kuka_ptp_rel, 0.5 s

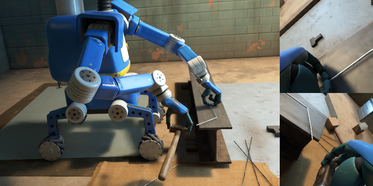R joints -8 72 -26 136 21 -71 73, 376 -319 216, -9 0 -100, 96 -27 -9, 56, tips 14 12 124, 25 78 125, -2 89 126. L joints 61 18 -73 84 38 -84 90, 538 -63 199, -21 -4 -98, -96 -19 21, 0, tips 18 -39 106, 19 -52 109, 7 -44 63. Torso joints 20. Base. Camera 379 -1467 784, -12 94 -33, 99 10 -8

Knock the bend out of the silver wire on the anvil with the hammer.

R: GRIP(41.3)
L: PTP_REL {A1 -0.77, A2 -0.67, A3 -5.71, A4 4.79, A5 -13.51, A6 -3.04, A7 8.76}
L: GRIP(0.1)
